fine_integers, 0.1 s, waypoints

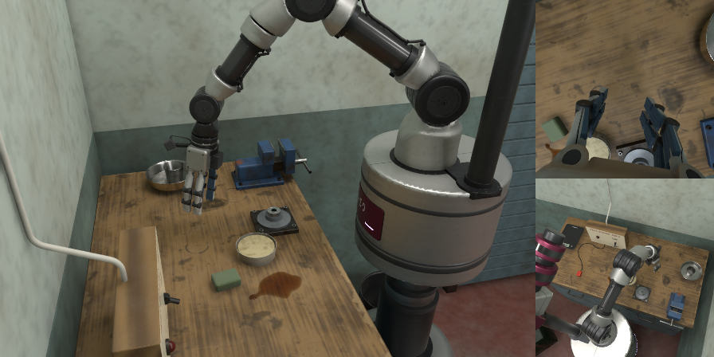R 562 -136 99, 15 -1 -99, -50 -86 -6, 68. Camera 619 898 754, -19 -84 -50, -97 22 0
56232,-13631,9854,-30019,8124,-2255,6791

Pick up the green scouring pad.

54900,-5916,9074,-30847,4238,-2218,6493
